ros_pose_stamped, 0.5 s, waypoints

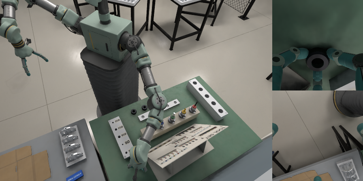R 397 -335 318, 0 0 -100, 0 100 0, 142, tips 0 -82 147, 71 41 147, -71 41 147. L 535 515 15, 0 0 -100, 73 -69 0, 36, tips 0 26 146, 22 -13 146, -23 -13 147. Base. Camera 724 598 1044, -52 -28 -80, -49 87 1
right_pose: {position: {x: 0.3972, y: -0.3349, z: 0.3184}, orientation: {x: 0.000, y: -1.000, z: -0.001, w: 0.001}}
right_gripper: {position: 0.1421}
right_thumb: {thumb_x: 0.0000, thumb_y: -0.0818, thumb_z: 0.1467}
right_index: {index_x: 0.0707, index_y: 0.0408, index_z: 0.1467}
right_middle: {middle_x: -0.0707, middle_y: 0.0408, middle_z: 0.1467}
left_pose: {position: {x: 0.5351, y: 0.5155, z: 0.0148}, orientation: {x: -0.918, y: -0.396, z: 0.000, w: 0.002}}
left_gripper: {position: 0.0365}
left_thumb: {thumb_x: 0.0000, thumb_y: 0.0263, thumb_z: 0.1464}
left_index: {index_x: 0.0224, index_y: -0.0134, index_z: 0.1464}
left_middle: {middle_x: -0.0227, middle_y: -0.0132, middle_z: 0.1465}
base: {forward: 0.0000, left: 0.0000, turn_left: 0.000}

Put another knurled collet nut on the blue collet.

right_pose: {position: {x: 0.3971, y: -0.3350, z: 0.3184}, orientation: {x: 0.000, y: -1.000, z: -0.001, w: 0.001}}
left_pose: {position: {x: 0.5341, y: 0.5162, z: 0.0959}, orientation: {x: -0.917, y: -0.400, z: 0.000, w: 0.002}}
left_gripper: {position: 0.0215}
left_thumb: {thumb_x: 0.0000, thumb_y: 0.0208, thumb_z: 0.1446}
left_index: {index_x: 0.0157, index_y: -0.0092, index_z: 0.1435}
left_middle: {middle_x: -0.0150, middle_y: -0.0084, middle_z: 0.1436}
base: {forward: 0.0000, left: -0.0001, turn_left: -0.001}
